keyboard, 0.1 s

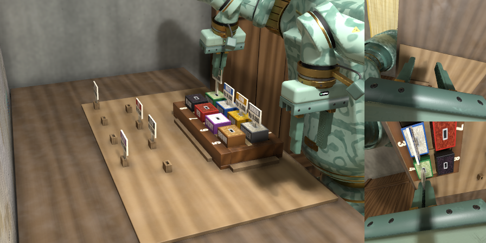R 94 392 1169, -9 97 24, -94 0 -35, 3. L 228 382 720, 0 100 -1, -94 0 -34, 45. Base. Camera 541, 0 42 91, 100 1 0

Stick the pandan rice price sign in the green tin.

R> f3 x3
